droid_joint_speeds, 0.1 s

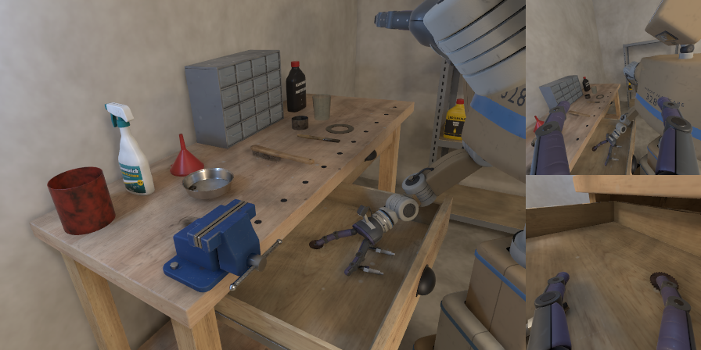R joints -20 -2 17 76 -30 11 80, 356 -266 16, 91 20 -37, 20 -98 -5, 126, tips 0 -75 146, 0 74 147. L joints 82 28 -36 78 -84 56 136, 341 72 615, -46 -89 -7, -88 46 -9, 126, tips 0 75 146, 0 -74 147. Torso joints 564. Camera 631 494 656, -12 -89 -43, -98 17 -8

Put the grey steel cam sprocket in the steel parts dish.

[0.00, 0.00, 0.00, 0.00, 0.00, 0.00, 0.00, 0.00, 0.000, 0.000, 0.000, 0.000, 0.000, 0.000, 0.00, 0.00, 0.00, 0.00, 0.00, 0.00, 0.00, 0.00, 0.000, 0.000, 0.000, 0.000, 0.000, 0.000, 0.000]
